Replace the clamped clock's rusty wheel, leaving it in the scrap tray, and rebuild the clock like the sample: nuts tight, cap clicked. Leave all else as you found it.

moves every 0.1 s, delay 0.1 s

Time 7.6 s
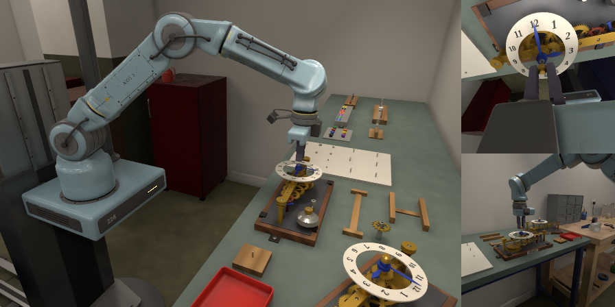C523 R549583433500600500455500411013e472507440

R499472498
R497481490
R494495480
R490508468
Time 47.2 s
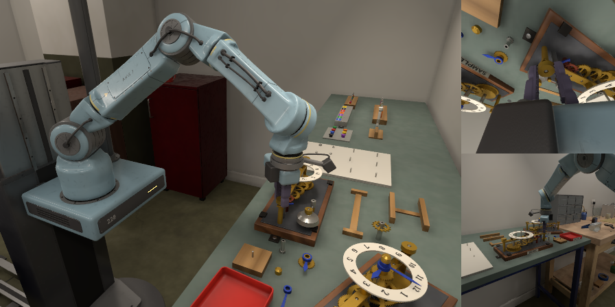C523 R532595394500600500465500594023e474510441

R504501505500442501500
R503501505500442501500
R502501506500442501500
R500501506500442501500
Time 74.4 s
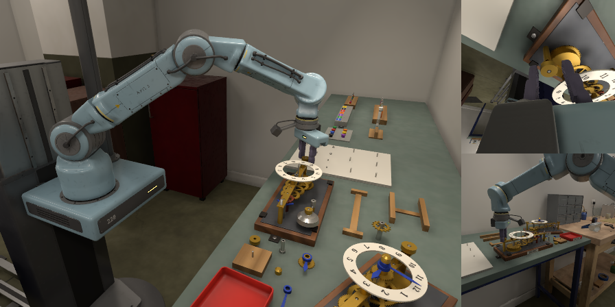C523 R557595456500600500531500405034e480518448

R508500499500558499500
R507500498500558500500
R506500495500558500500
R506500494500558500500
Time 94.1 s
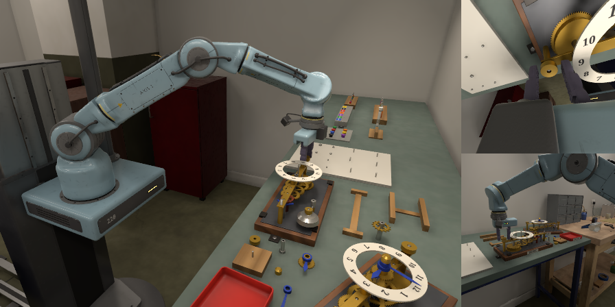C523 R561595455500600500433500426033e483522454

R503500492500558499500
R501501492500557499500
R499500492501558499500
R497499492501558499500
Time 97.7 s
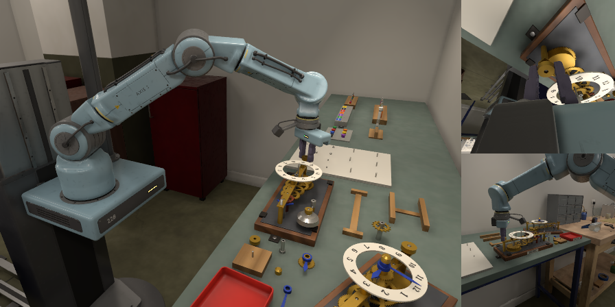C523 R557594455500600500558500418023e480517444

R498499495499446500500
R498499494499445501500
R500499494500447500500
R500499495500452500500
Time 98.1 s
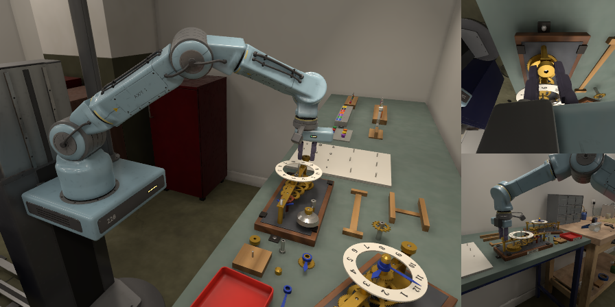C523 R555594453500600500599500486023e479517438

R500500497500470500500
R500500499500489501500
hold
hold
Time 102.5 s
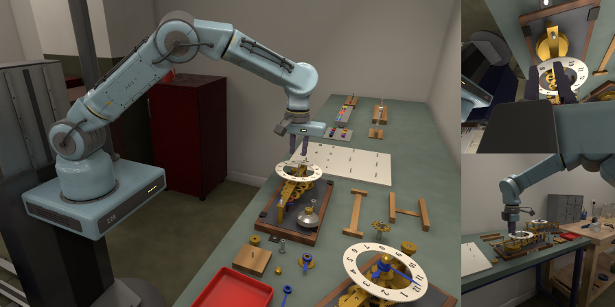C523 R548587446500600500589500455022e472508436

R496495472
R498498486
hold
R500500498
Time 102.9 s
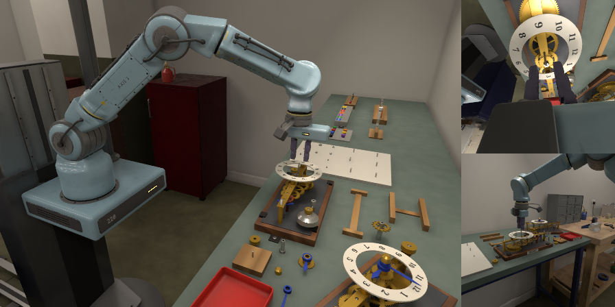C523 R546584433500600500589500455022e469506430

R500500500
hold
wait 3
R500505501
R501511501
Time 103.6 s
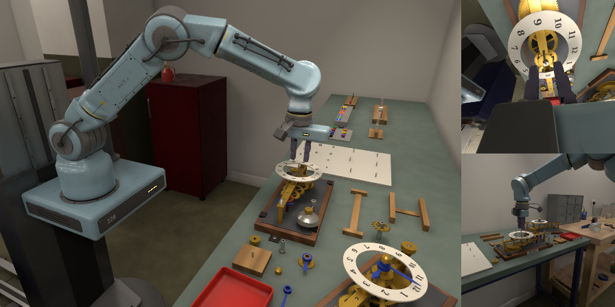C523 R546585433500600500589500455022e469506430

R501518501
R500521500
R500521500
R500519500
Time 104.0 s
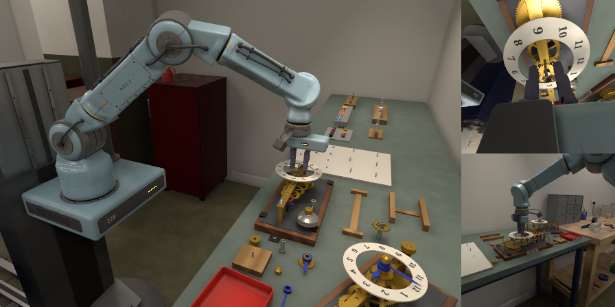C523 R546592433500600500589500455022e471508429

R501513499
R502507499
R502502499
hold
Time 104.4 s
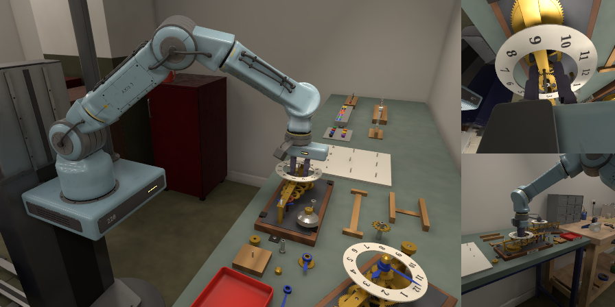C523 R546597433500600500589500455022e473511429

hold
R500500500500500500477
hold
hold
hold
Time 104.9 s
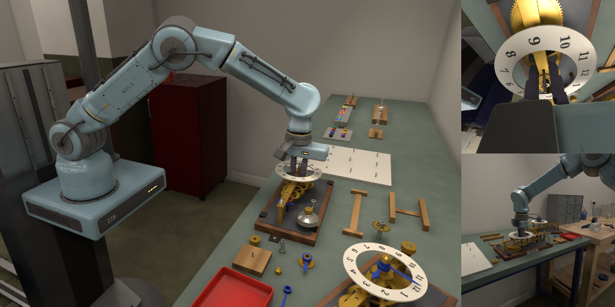C523 R546597433500600500589500455016e473511429

hold
hold
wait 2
R500495500
R500489500
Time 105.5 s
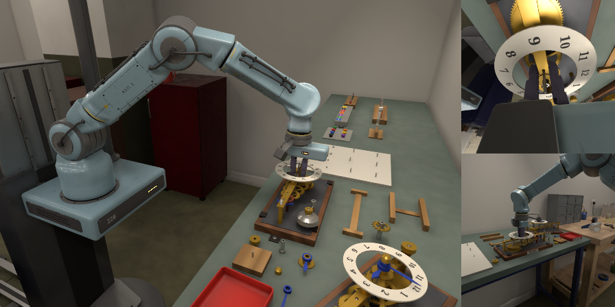C523 R546597433500600500589500455015e473511429

R500479500
R500472500
R500469500500499500500
R501471502500498500500
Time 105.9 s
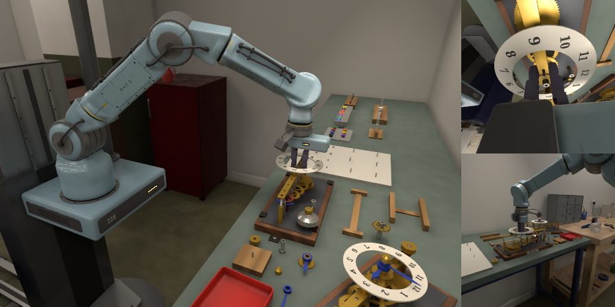C523 R546589433500600500589500455015e471508429

R503480507500494500500
R505489514500488501500
R507498519500484501500
R508504521500482500500
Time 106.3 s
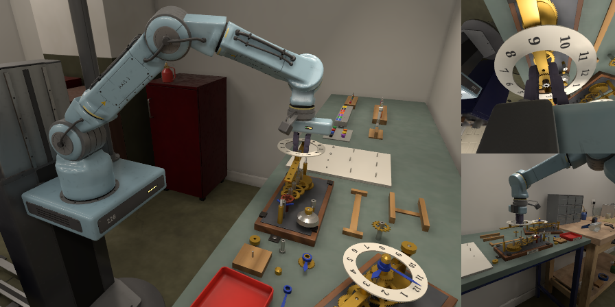C523 R548581436500600500593500464015e469506431

R508507521500481500500
R508507521500481500500
R508507522500481500500
R508508522499481500500
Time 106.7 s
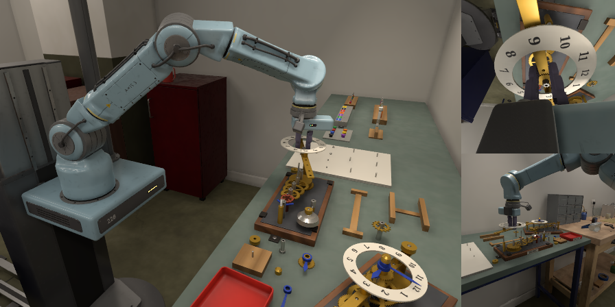C523 R551583445500600500600500492015e473510434

R508508522500481499500
R508508522500480500500
R508508522500480500500
R509509522500481500500
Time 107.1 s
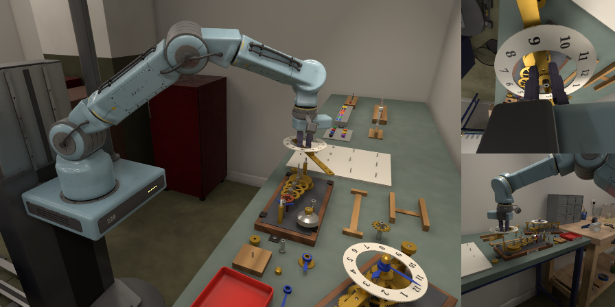C523 R555587454500600500598500521015e477515438

R508509522500481500500
R508510522500481500500
R508512522500481499500
R508516522500481500500
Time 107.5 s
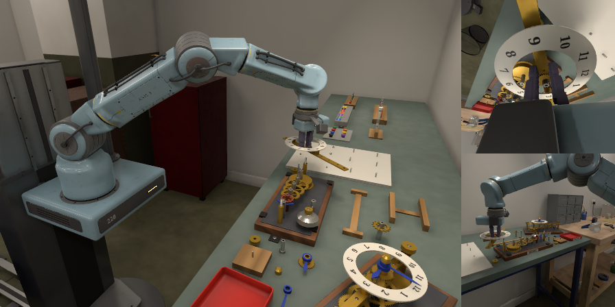C523 R558591464500600500588500548015e482521442

R508522521500481500500
R508528521500481500500
R507529518500484500500
R506526515500487499500
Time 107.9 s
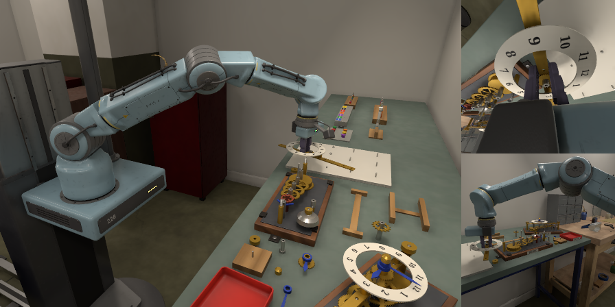C523 R562601473500600500570500571015e487530447

R504521510500492499500
R501516505500496500500
R500512501
R500509500
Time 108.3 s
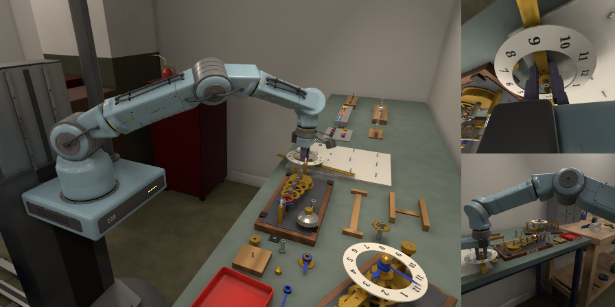C523 R563610478500600500560500580015e490537450

hold
hold
R500499500
hold
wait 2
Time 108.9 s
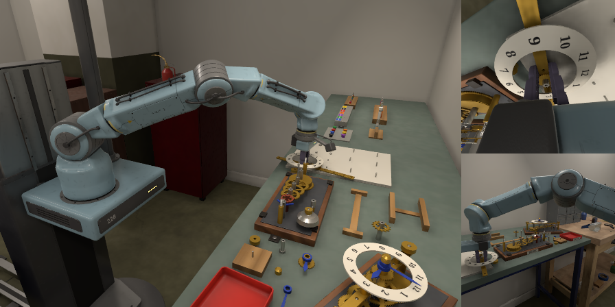C523 R563612478500600500560500580015e490538450

R500500500500500500510
R500500500500500500506
hold
hold
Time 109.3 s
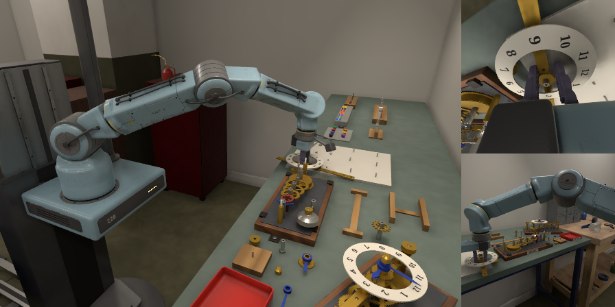C523 R563612478500600500560500580022e490538450

R500499500
R499494499
R498487498
R498479497500501500500
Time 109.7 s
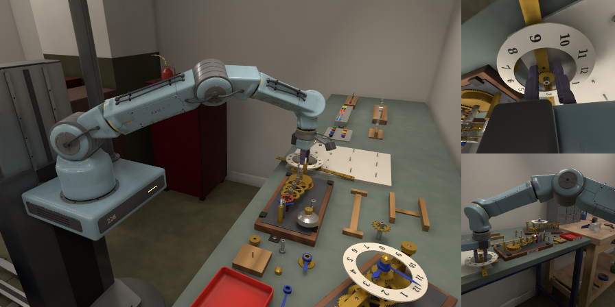C523 R563610477500600500560500580022e490537450

R497474492500504500500
R492474480500512500500
R487477467500519500500
R483477459500524500500
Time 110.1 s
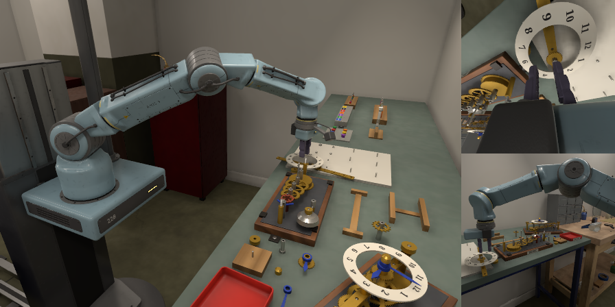C523 R561600471500600500569500572022e487529447

R481477456500526500500
R481479455500527500500
R481482453500527500497
R480484452500528500500
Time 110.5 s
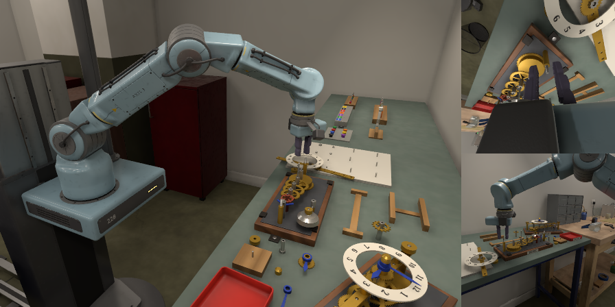C523 R553591452500600500591500540021e478516436

R480486452500529500500
R480490452500529500500
R480497453500528500500
R480509454500527500500
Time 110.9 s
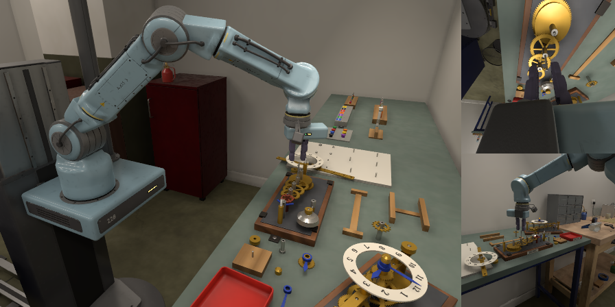C523 R544585431500600500600500498019e468506427

R481518455500526500500
R483523459500524500500
R487522468500519500500
R492522481500511501500
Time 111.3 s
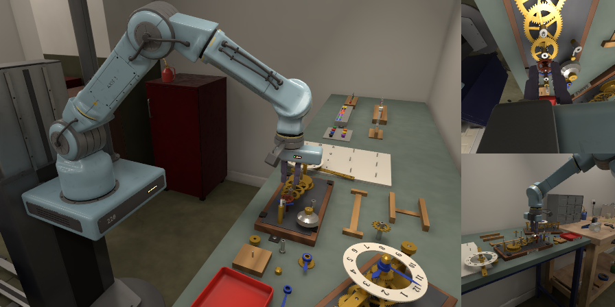C523 R536593413500600500592500461019e464504420

R498519492500504501500
R502511497
R503503498499500499481
hold
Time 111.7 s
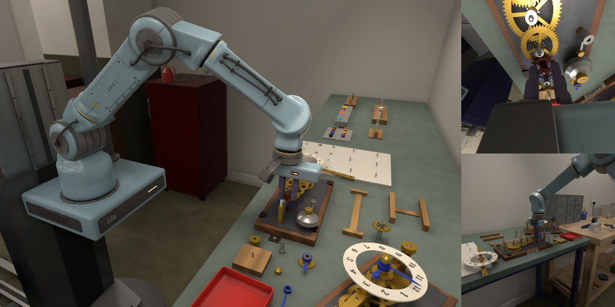C523 R535599409500600500589500455019e465507417

R501501500500500500500
hold
hold
hold
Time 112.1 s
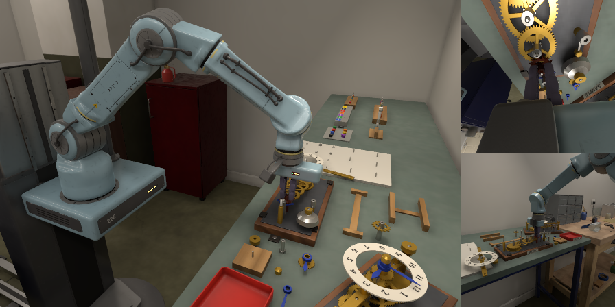C523 R536599409500600500589500455010e466507417

hold
hold
R499493501
R499485501
R500476501
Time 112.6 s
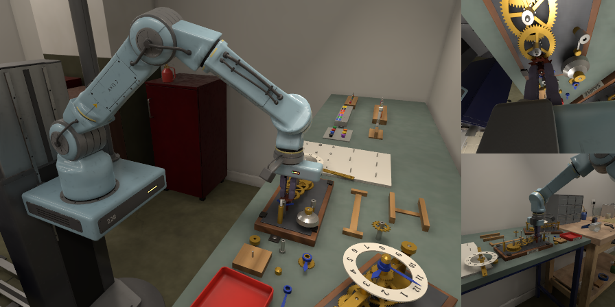C523 R536598409500600500589500455009e465507417

R499471500
R497469496500499500500
R493472489500498500500
R486479474500496501500
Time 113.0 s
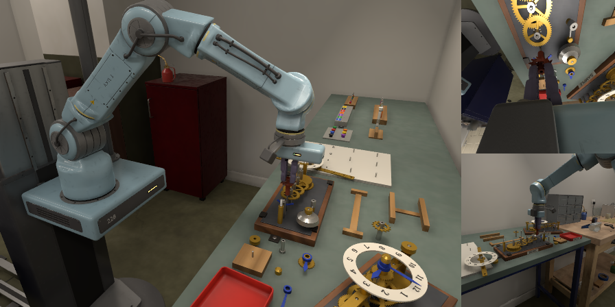C523 R535586408500600500590500456010e461503419

R480487463500494500500
R477498456500493500500
R476506455500493500500
R476513455500493501500
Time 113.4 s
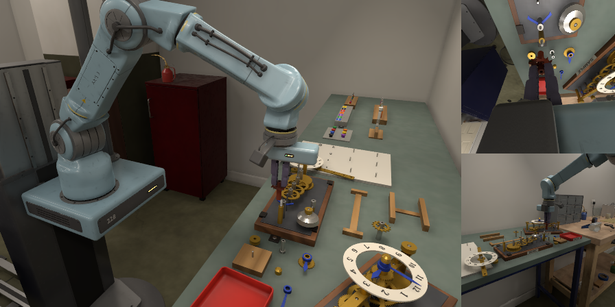C523 R526582392500600500593500464009e454499413

R476517455500493500500
R476519455500493500500
R476518456500493500500
R477517457500493500500
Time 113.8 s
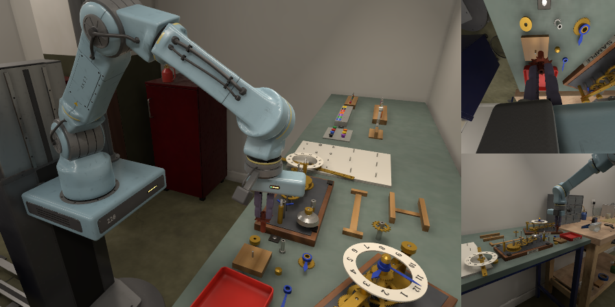C523 R516589372500600500597500474009e449501402

R476518456500493500500
R477519456500494500500
R478519459500494500500
R483519469499495500500
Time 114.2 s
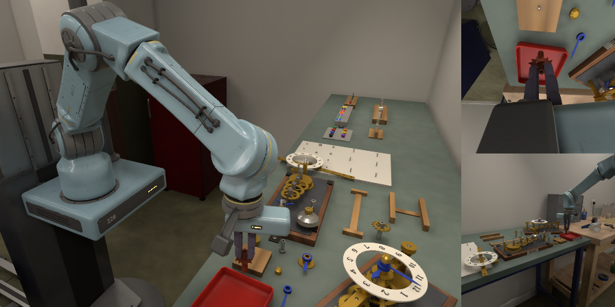C523 R506597354500600500599500484009e445506391

R489517480499497500500
R495513491500498500500
R498510496
hold
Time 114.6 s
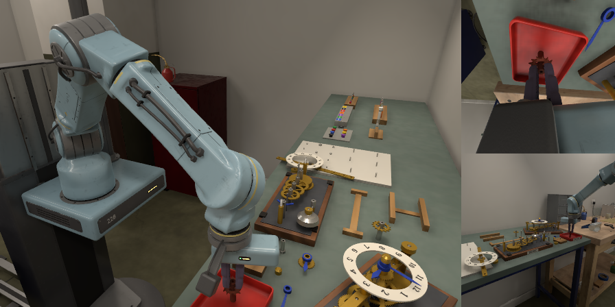C523 R502604346500600500599500489009e443511384

hold
R500500500
hold
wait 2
R500500500500500500510
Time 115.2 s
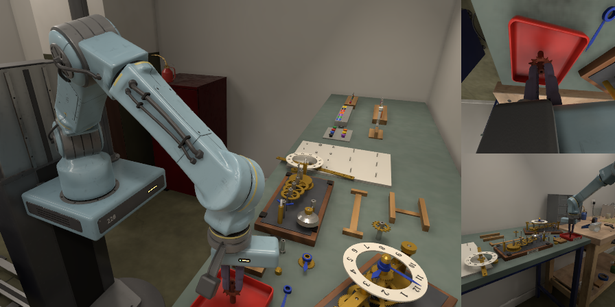C523 R502604346500600500599500489009e443511384

R500500500500500500506
hold
hold
R500498501
